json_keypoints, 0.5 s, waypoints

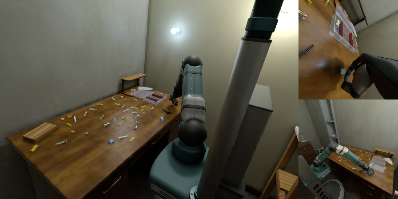R 376 -593 770, -19 -29 -94, 79 -61 4, 0, tips 18 35 106, 20 51 107, 6 44 66. Base. Camera -67 573 1342, 47 -79 -41, -84 -54 8
{"arm": {"points": [398.0, -557.6, 883.0, 367.8, -586.6, 770.1, 383.6, -598.9, 770.8], "thumb": [18.0, 34.7, 105.8], "index": [19.7, 50.5, 107.1], "middle": [6.2, 43.7, 66.5]}, "base": [0.0, 0.0, 0.000]}

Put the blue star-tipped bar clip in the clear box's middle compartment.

{"arm": {"points": [398.4, -557.9, 899.1, 368.1, -586.9, 786.1, 384.1, -599.3, 786.9], "thumb": [18.1, 36.7, 104.8], "index": [19.7, 47.5, 106.1], "middle": [6.2, 44.4, 67.3]}}
